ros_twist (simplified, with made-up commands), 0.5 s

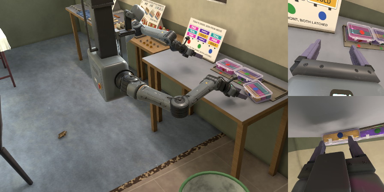R 697 -465 849, 84 -18 -51, 21 98 1, 72. L 704 45 915, 85 -5 -52, 0 -100 9, 90. Base. Camera -454 -1624 1857, 33 78 -54, 90 -42 -6

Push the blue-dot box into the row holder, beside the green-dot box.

right_twist: {linear: {x: 0.030, y: -0.013, z: -0.022}, angular: {x: 0.00, y: 0.01, z: 0.00}}
right_gripper: {position: 0.072}
left_twist: {linear: {x: 0.000, y: 0.000, z: 0.000}, angular: {x: 0.00, y: 0.00, z: 0.00}}
left_gripper: {position: 0.090}
cmd_vel: {linear: {x: 0.000, y: 0.000}, angular: {z: 0.004}}
